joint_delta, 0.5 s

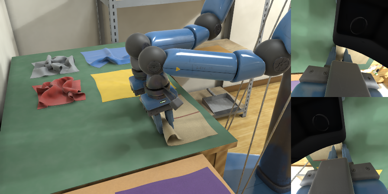R joints -19 24 73 4 -107 -69, 517 -53 821, -18 1 -98, 98 -3 -18, 20. L joints -17 24 73 3 -107 -74, 521 68 821, -17 0 -98, -98 3 17, 25. Torso joints 687. Base. Camera 808 668 1312, -30 -81 -50, -93 36 -2

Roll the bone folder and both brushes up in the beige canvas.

R470404665438574516492 L480406662456574517493 B500500500
